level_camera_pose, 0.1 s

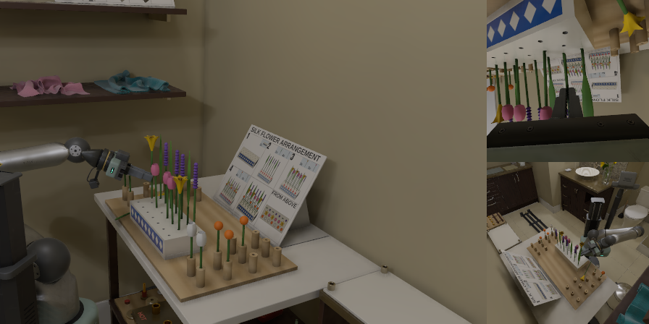R -268 512 1391, 92 37 11, -12 0 99, 3. Camera 670, 1 31 95, 100 -4 0
R433628598592537511488500599003

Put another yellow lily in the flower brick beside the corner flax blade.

R433628598592537511488500599000
